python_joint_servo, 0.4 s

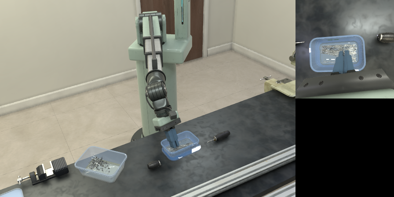R joints -20 88 148 148 15 -67 143, 855 347 27, 26 35 -90, 80 -60 0, 4. Camera 1733 593 792, -80 -31 -52, -32 94 -7
arm.servo_j([-0.346, 1.536, 0.148, 0.148, 0.270, -1.164, 2.496])
arm.gripper.move(0.004)

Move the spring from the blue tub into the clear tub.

arm.servo_j([-0.344, 1.566, 0.146, 0.146, 0.267, -1.193, 2.502])
arm.gripper.move(0.006)
